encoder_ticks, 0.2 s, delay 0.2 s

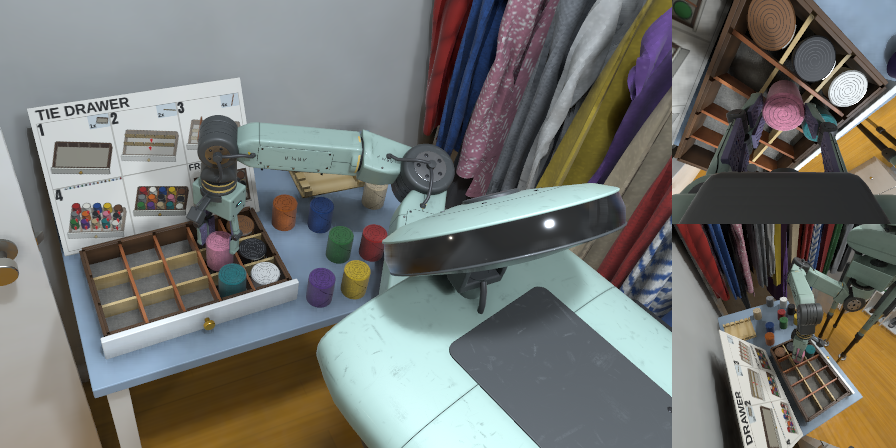R joints 54 110 -79 108 -68 94 -57, 674 29 99, 0 0 -100, -91 -41 0, 52. Torso joints 581. Base. Camera -74 469 1056, 49 -50 -72, -61 -78 12
2666,3302,1149,3281,1280,3113,1394,52,581,0,0,2048

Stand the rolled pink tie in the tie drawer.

2667,3285,1126,3300,1256,3091,1402,44,581,0,0,2048
